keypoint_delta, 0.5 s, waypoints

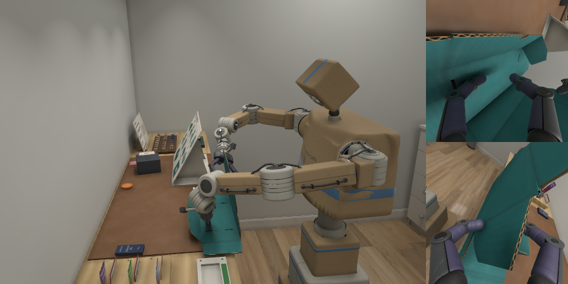R 31 570 1287, -1 52 -86, -85 -45 -27, 44, tips 0 -30 130, 0 31 131. L -38 651 1147, 4 67 74, -14 -73 67, 42, tips 0 31 146, 0 -27 146. Base. Camera 693, -1 30 95, 100 3 0

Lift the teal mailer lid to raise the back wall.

R467513502486491491482511512t500502499i500500500 L492508482495474522505524477i500466500 B500500500
